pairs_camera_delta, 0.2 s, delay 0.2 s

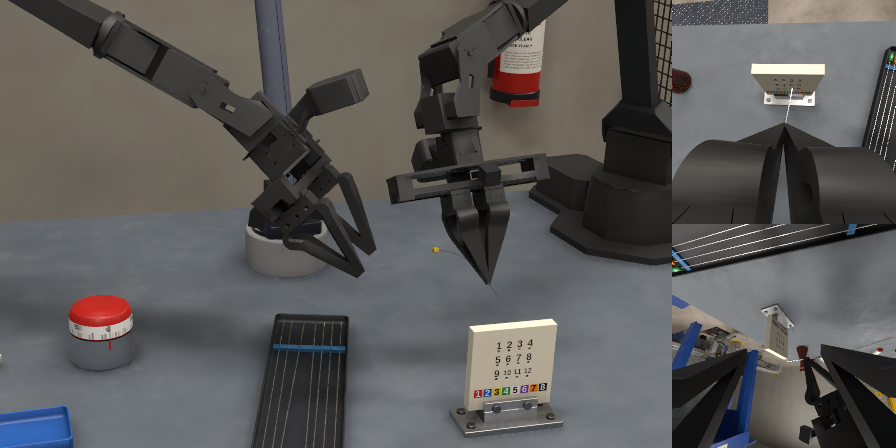R 23 25 1031, 69 72 7, 19 -27 94, 66. L 141 45 1059, 16 99 -4, -97 15 -19, 0. Camera 532, 2 -94 -35

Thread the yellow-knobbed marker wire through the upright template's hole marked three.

L: position x=+0 y=+0 z=+0
